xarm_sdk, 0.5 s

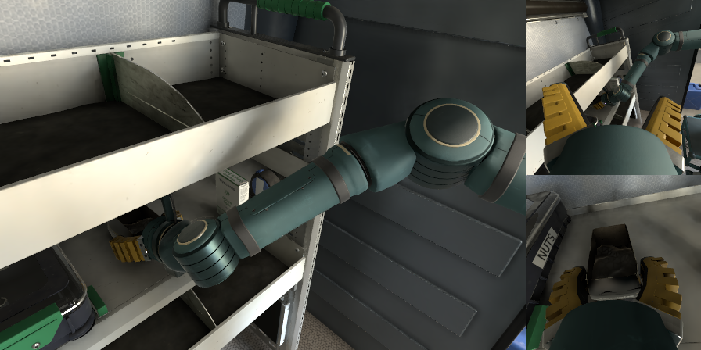R 758 136 849, 90 1 -44, 2 -100 0, 67. L 459 356 1139, 45 -89 -7, -82 -38 -42, 87. Camera 322 317 1261, 57 -62 -54, -71 -70 5
right.set_servo_cartesian([757.8, 136.0, 848.9, 179.7, -64.2, 1.2])
right.set_gripper_position(658)
left.set_servo_cartesian([459.0, 356.1, 1138.8, -99.5, -64.9, -144.6])
left.set_gripper_position(848)

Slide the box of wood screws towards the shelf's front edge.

right.set_servo_cartesian([703.7, 102.3, 850.1, 179.9, -64.2, -0.1])
right.set_gripper_position(358)
left.set_servo_cartesian([458.4, 356.0, 1139.1, -99.4, -64.9, -144.6])
left.set_gripper_position(849)
